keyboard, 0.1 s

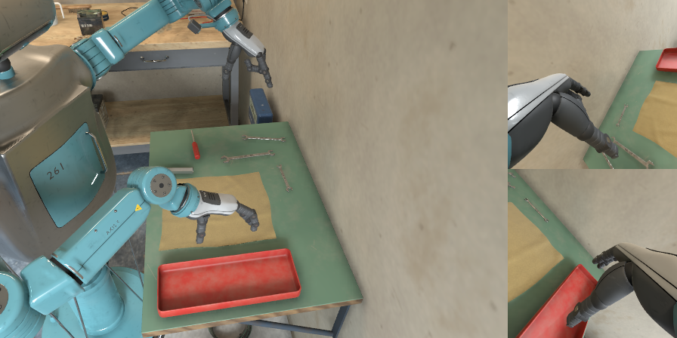R -40 643 509, 15 99 -1, 95 -15 28, 96, tips 15 -12 123, 21 106 124, 4 106 125. L -1 461 848, 0 100 0, -96 0 28, 72, tips 15 12 123, 15 -105 124, 6 -43 75. Base. Camera 788, 2 67 74, 100 -3 0

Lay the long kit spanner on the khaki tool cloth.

R> a6 f6 s4 e2 j2
